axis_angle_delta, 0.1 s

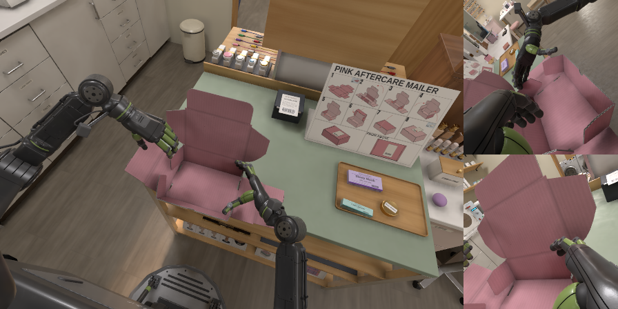R 438 -93 951, -8 93 -37, 100 9 0, 96, tips 15 -36 107, 21 130 107, 4 130 108, -13 131 104, -30 123 85. L 449 139 1009, 4 -7 -100, -2 100 -7, 73, tips 15 -3 124, 21 -91 125, 4 -91 125, -12 -91 121, -28 -93 108. Base. Camera 146 -167 1580, 54 13 -83, 32 -95 5

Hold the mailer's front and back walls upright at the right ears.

right position: 0.0 0.1 -0.2; rotation: 0.25 0.97 0.04 0.8; thumb: 0.0 0.0 -0.1; index: 0.0 0.0 0.0; middle: 0.0 0.0 0.0; ring: -0.4 -0.2 0.0; little: -0.1 0.1 -0.2
left position: -0.8 5.7 0.3; rotation: -0.97 0.23 0.09 5.7; thumb: 0.0 0.0 0.0; index: 0.0 0.0 0.0; middle: 0.0 0.0 0.0; ring: 0.0 0.0 0.0; little: 0.0 0.0 0.0
base: 0.0 0.0 0.0
